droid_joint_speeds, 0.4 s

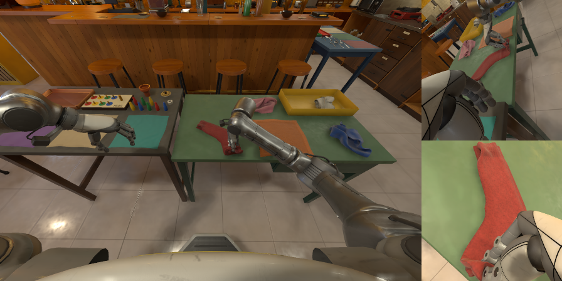R joints 40 29 -43 111 45 -107 56, 555 -109 852, -47 -6 -88, 88 11 -47, 0, tips 16 37 136, 24 52 135, 7 53 136, -11 51 132. L joints 47 106 -55 138 107 -37 -20, 452 341 1003, 0 1 -100, -50 87 0, 71, tips 12 -8 134, 25 -94 136, 6 -95 135, -12 -95 131. Torso joints 721. Base. Head 0 50. Camera 132 1 1415, 64 0 -77, 0 -100 0

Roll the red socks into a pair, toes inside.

[0.39, 0.01, -0.22, -0.65, 0.73, 0.01, -0.05, 1.00, 0.000, 0.000, 0.000, 0.000, 0.000, 0.000, 0.000, 0.000, 0.000, 0.000, 0.000, 0.000, 0.00, 0.00, 0.00, 0.00, -0.01, 0.00, 0.00, 0.32, 0.000, 0.000, 0.000, 0.000, 0.000, 0.000, 0.000, 0.000, 0.000, 0.000, 0.000, 0.000, 0.002, 0.000, 0.000, 0.000, 0.00, 0.00]
